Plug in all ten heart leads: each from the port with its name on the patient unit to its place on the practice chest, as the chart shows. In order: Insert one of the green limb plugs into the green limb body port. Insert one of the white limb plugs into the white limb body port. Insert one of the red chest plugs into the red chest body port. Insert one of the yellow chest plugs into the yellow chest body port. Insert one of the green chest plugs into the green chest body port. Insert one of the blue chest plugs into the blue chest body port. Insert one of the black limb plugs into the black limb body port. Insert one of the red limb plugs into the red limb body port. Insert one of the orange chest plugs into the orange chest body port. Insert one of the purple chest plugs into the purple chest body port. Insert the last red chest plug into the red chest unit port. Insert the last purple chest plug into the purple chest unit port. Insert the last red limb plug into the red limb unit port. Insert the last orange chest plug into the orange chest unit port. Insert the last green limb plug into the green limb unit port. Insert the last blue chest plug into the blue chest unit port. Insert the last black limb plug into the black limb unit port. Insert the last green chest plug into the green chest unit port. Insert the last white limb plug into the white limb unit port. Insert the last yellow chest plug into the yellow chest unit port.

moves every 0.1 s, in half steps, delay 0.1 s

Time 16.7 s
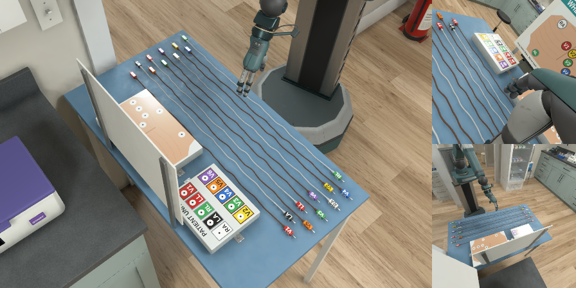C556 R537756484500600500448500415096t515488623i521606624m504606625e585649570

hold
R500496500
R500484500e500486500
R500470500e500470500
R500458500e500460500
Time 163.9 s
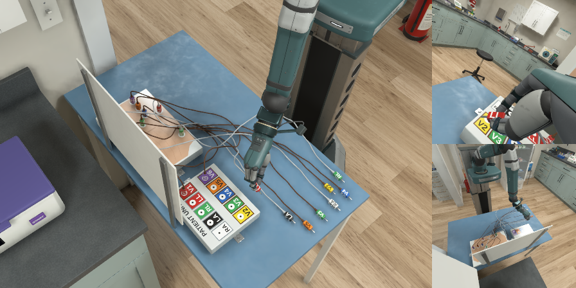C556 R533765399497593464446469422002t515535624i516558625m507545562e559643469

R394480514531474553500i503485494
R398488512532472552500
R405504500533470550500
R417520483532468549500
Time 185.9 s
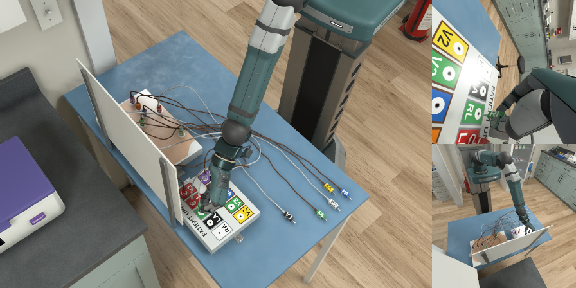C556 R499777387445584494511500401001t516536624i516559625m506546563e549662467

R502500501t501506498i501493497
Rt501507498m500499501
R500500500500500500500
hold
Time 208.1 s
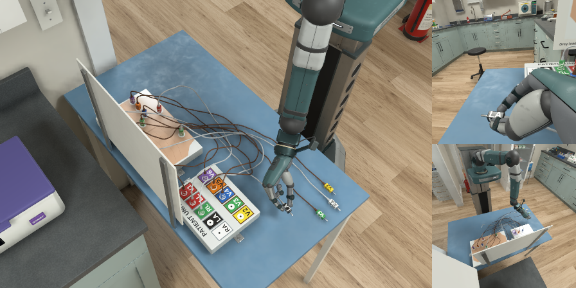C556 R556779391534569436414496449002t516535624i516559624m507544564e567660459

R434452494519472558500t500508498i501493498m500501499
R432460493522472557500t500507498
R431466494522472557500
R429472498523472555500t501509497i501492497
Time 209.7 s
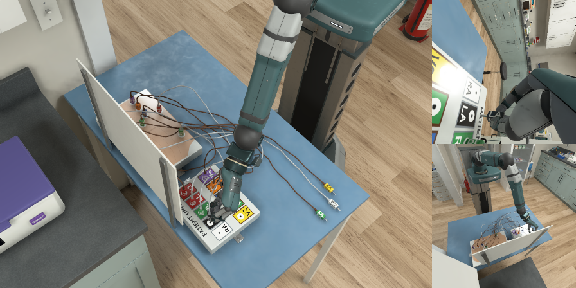C556 R505776380441578479514484402001t516536623i517558624m507546563e552665464

Rt500506499i500495499
hold
Rt501508498i501492498
R502500501504498500500t501511496i501489496
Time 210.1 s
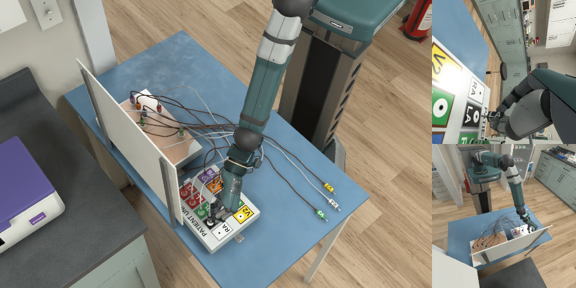C556 R506777380441578479514484402002t516535624i516559625m507546563e552666464

R502504501508496502500t501510496
R500506500t501511497
R500506500
R500506500t501513496i502488496
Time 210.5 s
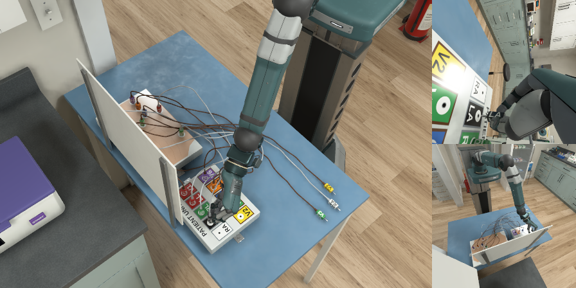C556 R506778380440578480516487402002t516535624i516558625m507546563e553666464

R500508500
R500510500t502517494i503484494
R500510500t502518494i503483494
R500512500t503521491i504479491
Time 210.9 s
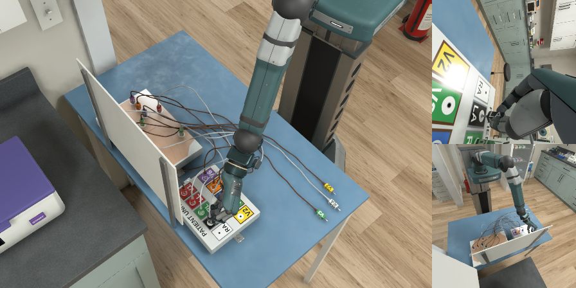C556 R506779380440578480516487402001t515536624i516559625m507546563e552667464

R501514503t503525489i504475489
R500516504t504530485i505469484
R500516504t505532484i504466481
R500516504t507534481i506462477
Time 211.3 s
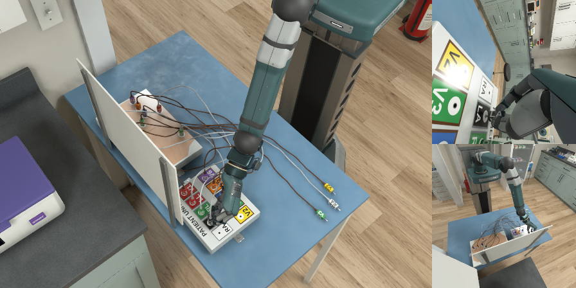C556 R506781380440578480516487402000t514538623i518559625m507546563e552669463

R498518503t509534481
R498518503
R498520503i507463478
hold
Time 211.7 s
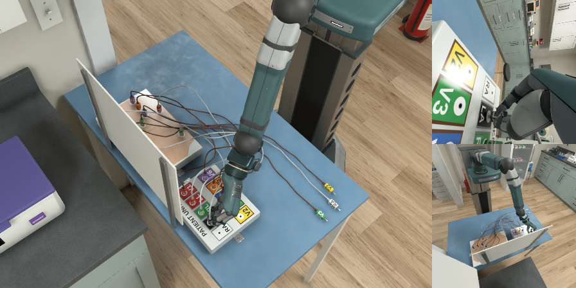C556 R506782380440577480516487402000t512539623i516559625m507546563e552670463

R496518502
hold
Rt511533482
hold
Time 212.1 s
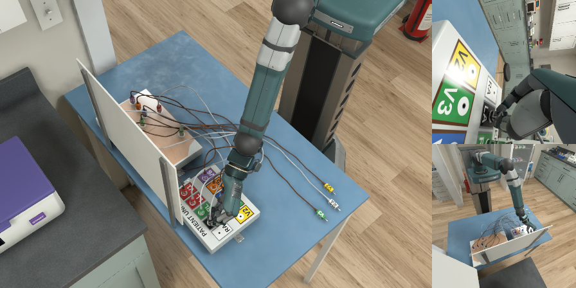C556 R506783380440577480516486402000t512539623i516559625m507546563e552671463

R496510502t506518493i503480492
R498502503t499500500i500499500
R498500503t500498500i500502500
R496500502t500496500i500504500
Rt500496499i500503499
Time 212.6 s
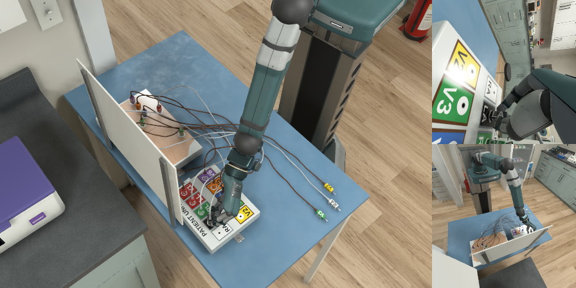C556 R506783381440578480516487402002t512537623i516562626m507546563e552670463

R497498501t500497500
R505486503i500501500
R517468507500498500500
R527442518
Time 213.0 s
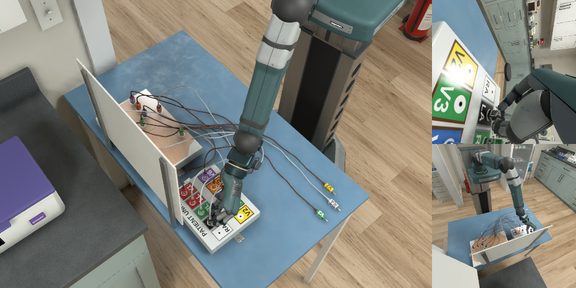C556 R507780381440578480516487402007t512533623i516565625m507546563e553666464

R534418534500498500500t500498500m500500501
R545408543496502491500t501497501i499499500m500499505
R559416546490510478500t502497501m500499506
R570438539484520465500t503497501i499500500m499500506
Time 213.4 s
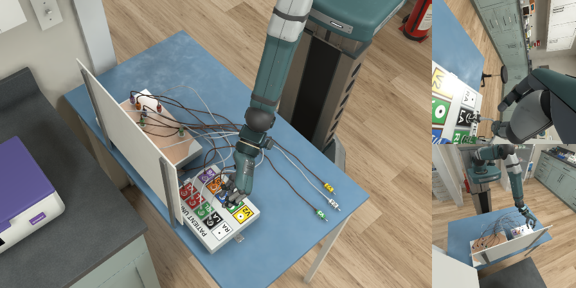C556 R516763388444580479514484402008t512532623i516565626m507545565e556650467

R578468525477526452500t502498501m499500502
R582492518474530445500i500501500m500500502
R580506515475530444500m500500502
R578512514475528444500t501499500
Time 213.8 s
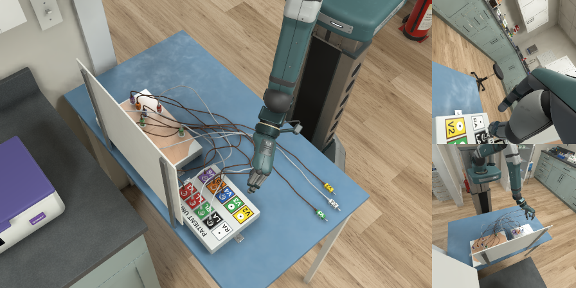C556 R534758394471591472486467407011t514529624i515565626m506544569e563638471

R577516515476528442500m500500502
R576520517476528442500m500500502
R573522518477528440500m500500502
R572524519480528439500
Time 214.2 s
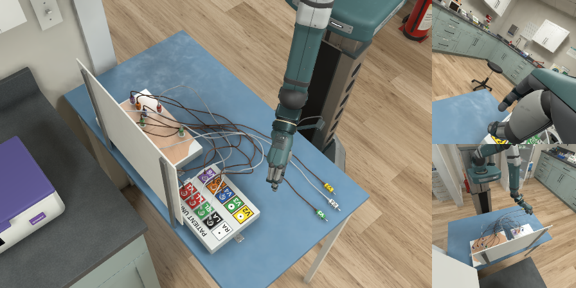C556 R551761397504591458452465420012t515528624i515566626m506544572e567640468

R573530518480526439500m500500502
R571540514480526439500
R571554509483524439500m500499501
R565572496484520444500
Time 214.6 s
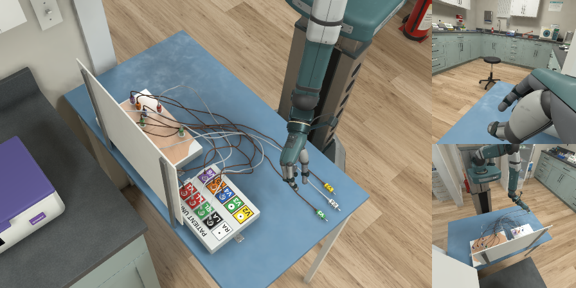C556 R568769400533575442425484436012t515528624i515566626m506544574e572647463

R553588478489514456500
R538584471493508468500
R526566476496506479500
R514540488497502489500
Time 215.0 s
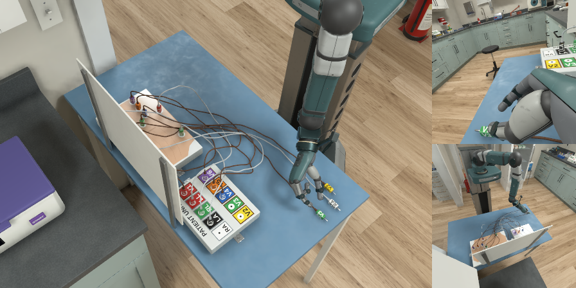C556 R580787395548557433417505445011t515528624i515565626m506544574e579670455

R505516496
R498502499500500500500
hold
hold
R507512492t500501500i500499500
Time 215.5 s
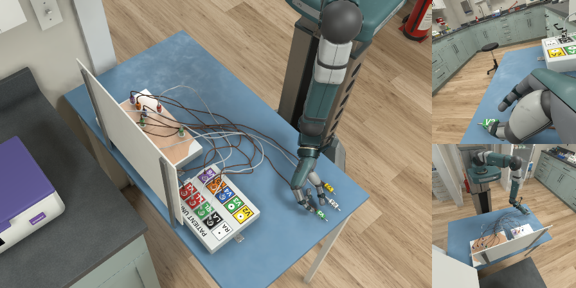C556 R581789394548556432417506445011t515528624i515565626m506544574e579673454

R511522486500498500500i500498500
R511522486500498500500t500505499i500494499
R509516489500498500500t500504500i500495500
R506508494t500504500i500496500
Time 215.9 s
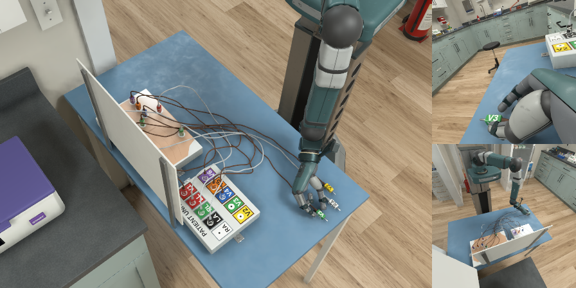C556 R583793391549556433417506444007t515531624i515562625m506544574e581677454

R502502497t500503500i501497500
Rt499503500i500498500
Rt500503499i501495499
Rt501507498i501492497m500500497
hold
